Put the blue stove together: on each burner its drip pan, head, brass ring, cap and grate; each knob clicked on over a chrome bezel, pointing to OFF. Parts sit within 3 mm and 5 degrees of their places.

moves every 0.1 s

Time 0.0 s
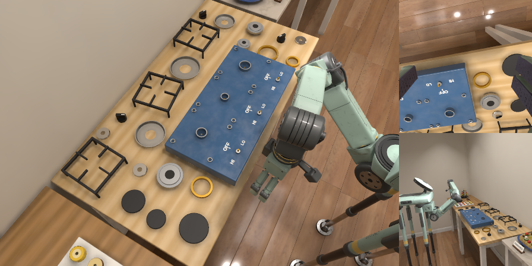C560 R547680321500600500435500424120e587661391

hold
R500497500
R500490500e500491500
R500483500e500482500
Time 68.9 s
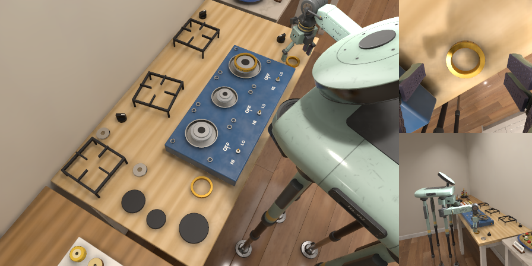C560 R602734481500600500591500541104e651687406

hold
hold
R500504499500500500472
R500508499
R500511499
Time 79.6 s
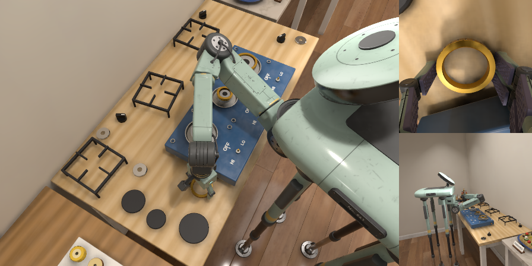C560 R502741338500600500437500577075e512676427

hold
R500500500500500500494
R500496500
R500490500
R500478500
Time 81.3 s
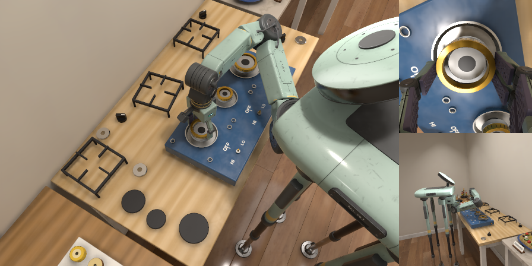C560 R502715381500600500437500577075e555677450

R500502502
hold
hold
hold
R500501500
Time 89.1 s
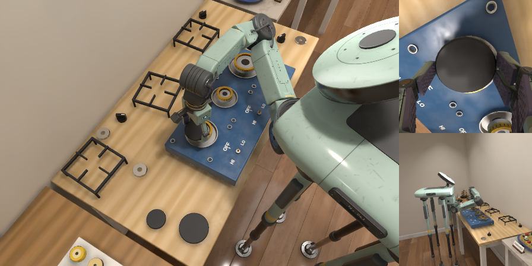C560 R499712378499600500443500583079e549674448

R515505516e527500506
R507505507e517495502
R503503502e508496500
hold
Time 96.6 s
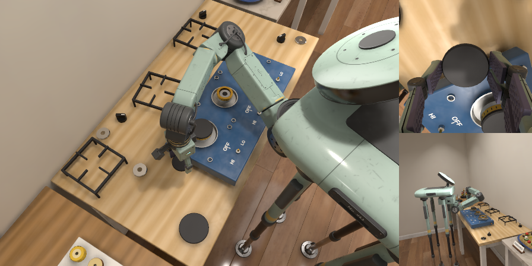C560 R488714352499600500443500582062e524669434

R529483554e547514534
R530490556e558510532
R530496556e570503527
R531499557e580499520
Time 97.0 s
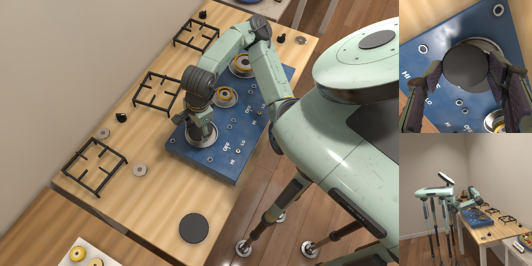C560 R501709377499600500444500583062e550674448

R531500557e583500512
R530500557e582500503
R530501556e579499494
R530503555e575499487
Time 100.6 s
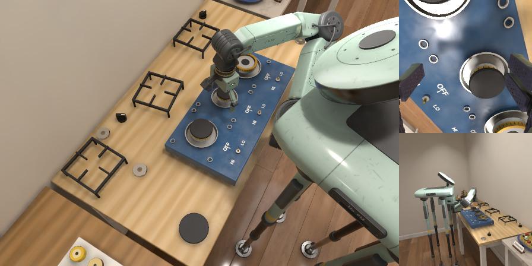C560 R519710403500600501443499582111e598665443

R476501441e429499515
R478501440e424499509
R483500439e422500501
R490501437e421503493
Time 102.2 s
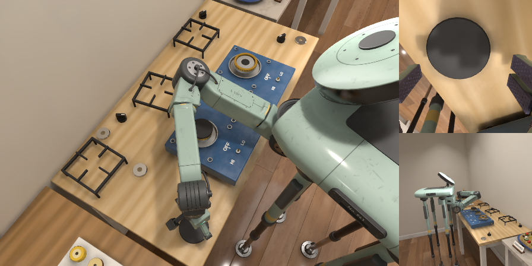C560 R496734306501600501443500582112e493672395

R496510491
hold
hold
hold
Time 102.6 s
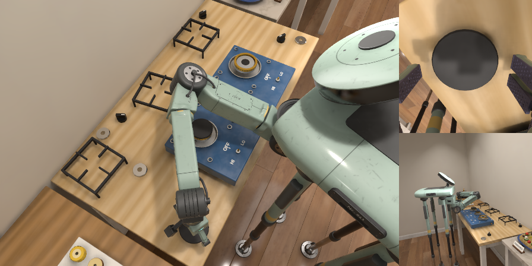C560 R495737303500600500444500583112e492673393

R501507500
R501512500
R500512500
R500509500
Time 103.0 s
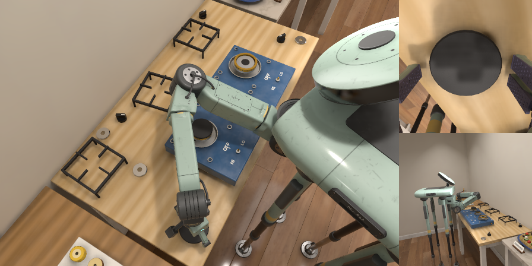C560 R495740303500600500444500583112e491675393

hold
R500501500
hold
hold
R500500500500500500478
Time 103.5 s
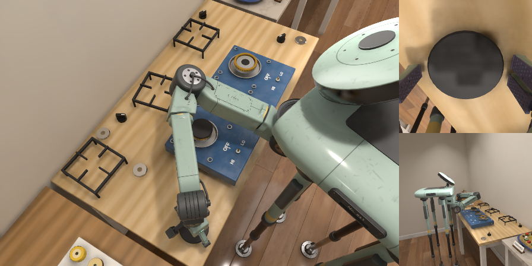C560 R496742303500600500444500583112e491675393

hold
hold
hold
hold
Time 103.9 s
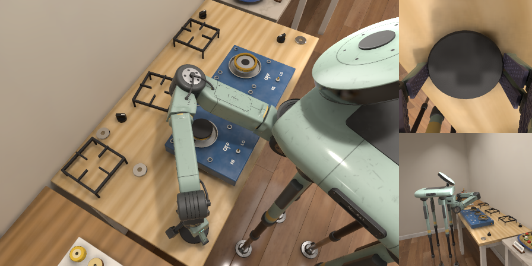C560 R496742303500600500444500583094e491675393

hold
hold
R500500500500500500495
R500497500
R500493501
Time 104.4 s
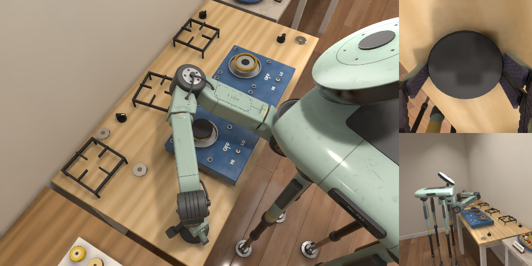C560 R496741303500600500444500583094e491675393

R502486507
R506478518
R510474531
R514474542
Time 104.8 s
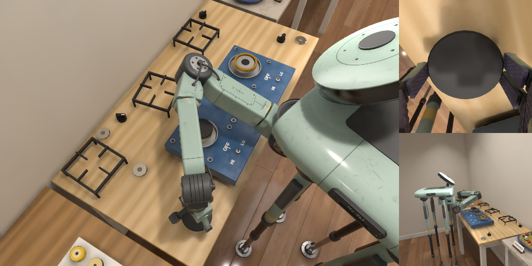C560 R499732313500600500443500583094e496672401

R516474550
R517474553e532503550
R517474553e533508548
R517475553
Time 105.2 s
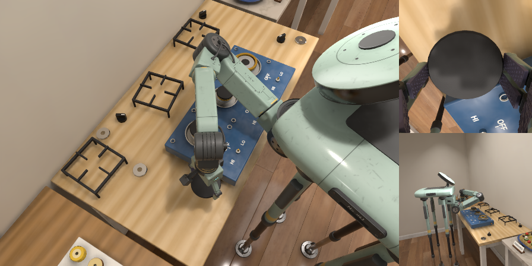C560 R506720336499600499443500582094e510673423

R514475553
R509476554e547508540
R503480556e558502539
R499487557e566498534
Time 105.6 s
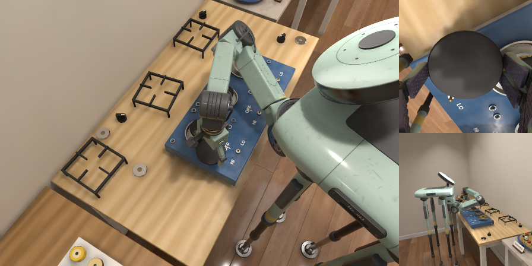C560 R509712360500600499443500582094e531676441

R500493560e577494529
R504497561e581495522
R511499559e579499514
R517499557e578501506
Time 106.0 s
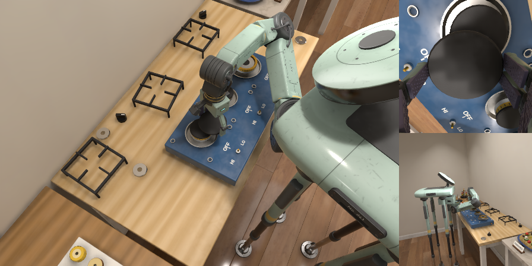C560 R512711386500600500443500582094e565675451

R523499555e580499497
R528499553e581496487
R533499552e580496479
R536499549e574498473
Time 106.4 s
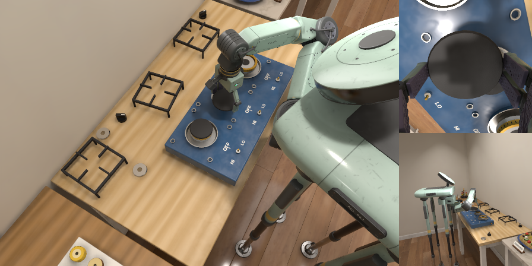C560 R525711409500600500443500582094e600675447

R534499548e563500471
R529499552e551497470
R524500555e538492471
R521501558e526499481
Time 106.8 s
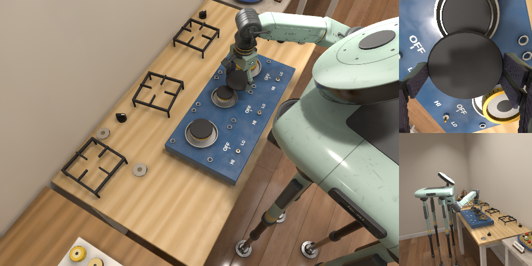C560 R538711432500600499443500582094e623674434

R519501557e516500487
R517502555e511496489
R515504549e506500495
R512505539
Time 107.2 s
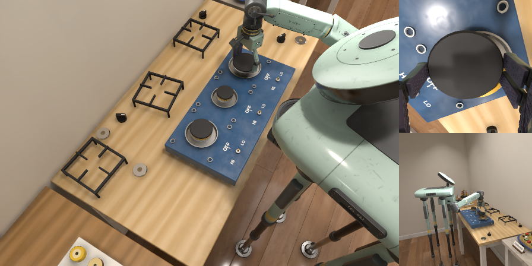C560 R545713454500600499444501583094e629675430

R508506526
R504506515
R501504507
hold
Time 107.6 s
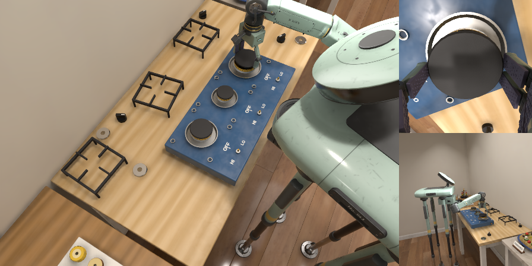C560 R547715460500600500444500583094e629677431

hold
hold
R499501500
R499502500
R499503499
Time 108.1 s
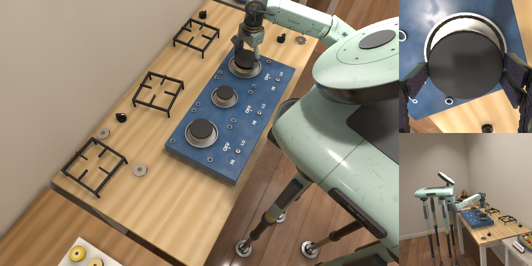C560 R546716460500600500444500583094e629678431

R500504499
R500505500
R500505500
R500504500
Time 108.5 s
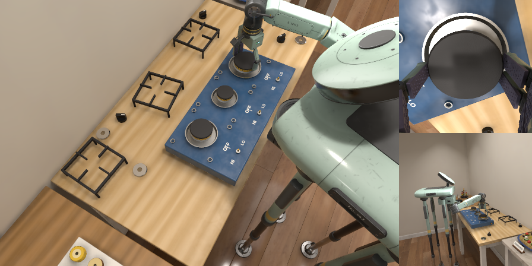C560 R546718460500600500443500583094e629679431

hold
hold
R500499500
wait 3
R500500500500500500514
hold
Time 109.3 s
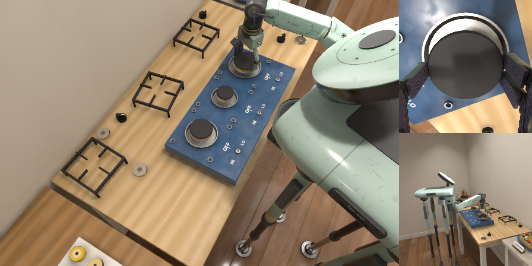C560 R546718460500600500444500583095e629679431

hold
hold
hold
hold
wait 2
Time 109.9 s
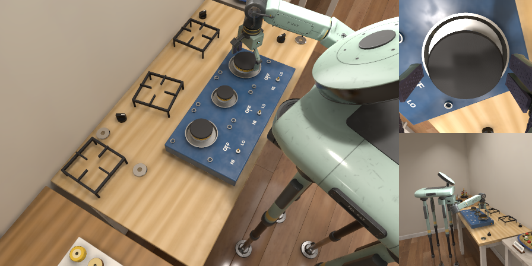C560 R546718460500600500444500583108e629679431

R500496500500501500500
R499491501500503500500
R495488506500511500500
R490488513500520500500
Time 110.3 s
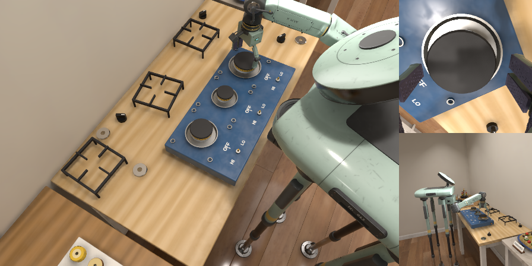C560 R545714462500600500454500589108e628676432

R485492519500530500500
R481497523500538500500
R480500524500540500500
R480501525500541500500
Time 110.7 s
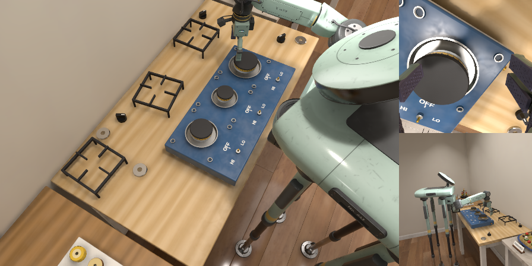C560 R537713471500600499509501600108e619669435

R480502525501541500500e476496513
R480504525501541500500e477503515
R480506525501541500500
R480506524501541500500e477503512
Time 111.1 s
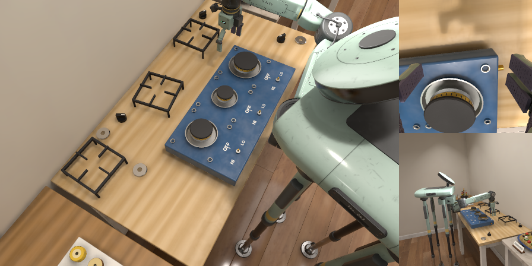C560 R528715483501600499566500575108e608667440

R480506524501541500500e476509514
R480507525501541500500e475505512
R480507524501540500500
R480506524501541500500
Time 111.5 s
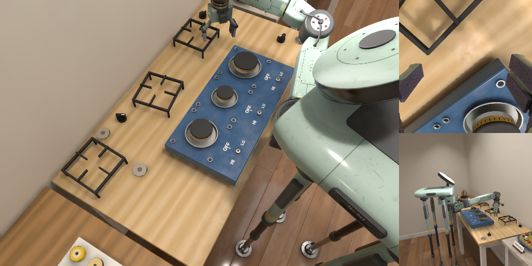C560 R519718493501600499598500522108e596669446

R480506525501541500500
R480506524501540501500
R481507522501538501500
R485508519501532500500
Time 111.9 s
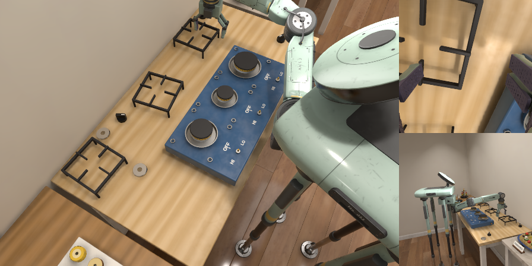C560 R510720503500600499593500464108e583669449

R490508513501521500500
R495507506501510500500
hold
R500501500
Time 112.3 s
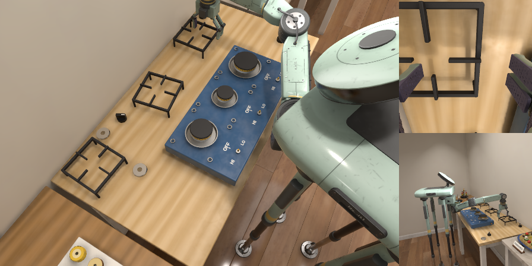C560 R508723506500600500587500451108e578671450

hold
R500500500500500500500
R500500500500500500460
R500503501
R500507501
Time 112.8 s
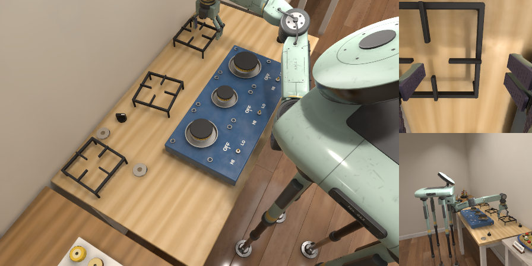C560 R508724506500600500587500451101e579671450

R500511501
R500513500
R500511500
R500507500
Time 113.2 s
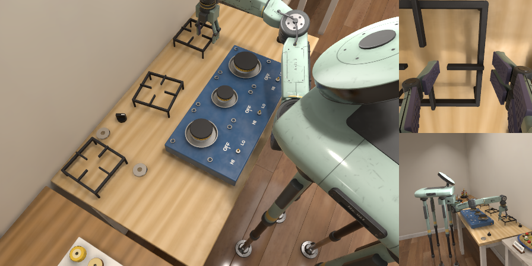C560 R508729506500600500587500451068e579673451

R500503500
R500501500
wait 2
R500500500500500500471
hold
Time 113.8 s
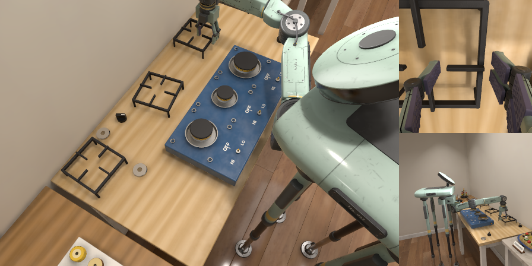C560 R508729506500600500587500451067e579673451

hold
hold
hold
hold
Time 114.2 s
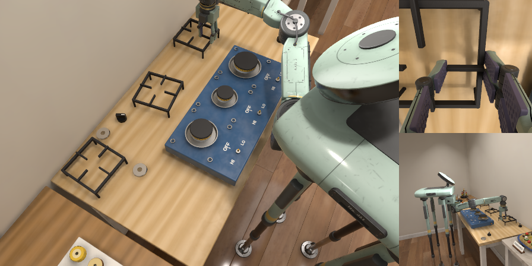C560 R508729506500600500587500451050e579673451

hold
hold
R500497500
R500492500
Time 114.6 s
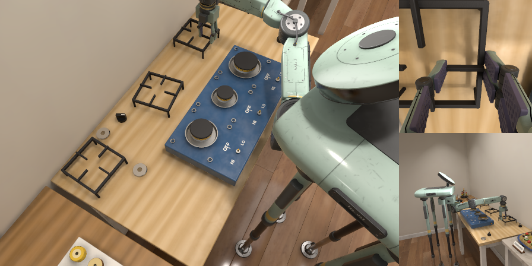C560 R508729506500600500587500451049e579673451

R501481499
R502467497
R508456491
R515453483e518482490
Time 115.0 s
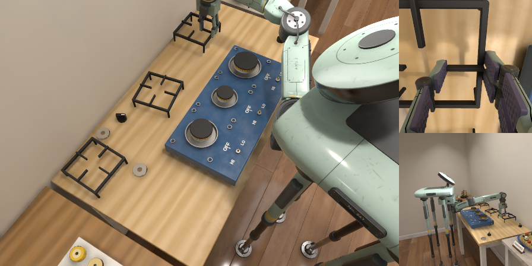C560 R510717505501600500587499451049e579668448

R522454476e527486490
R527455472
R529458469e533486485
R531463466e535492486
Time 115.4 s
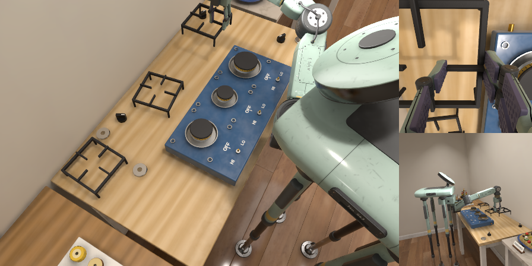C560 R521698493500600500587500451049e592661443

R534472465e538493483
R537483461e544500482
R538493458e545514486
R540498457e547519485
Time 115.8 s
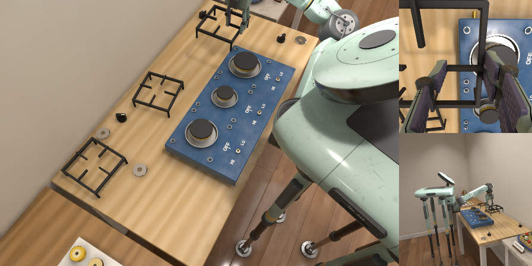C560 R537690476500600501587500451049e611662436

R540501457
R539505457
R534513463
R526523473
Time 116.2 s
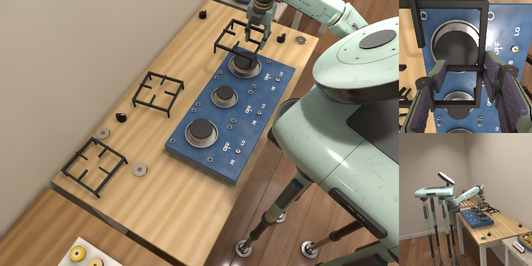C560 R553694458501600501587500451049e630667425

R516530482e525508478
R507533491e517505484
R502527497e510508493
R500516500
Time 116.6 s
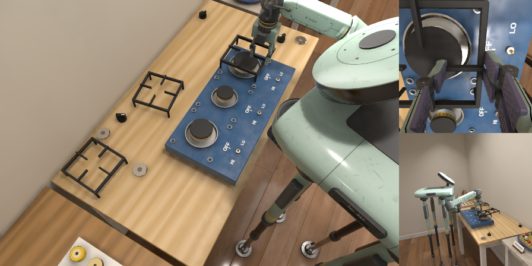C560 R557707453501600500587499451049e637671419

R501507500
hold
hold
hold
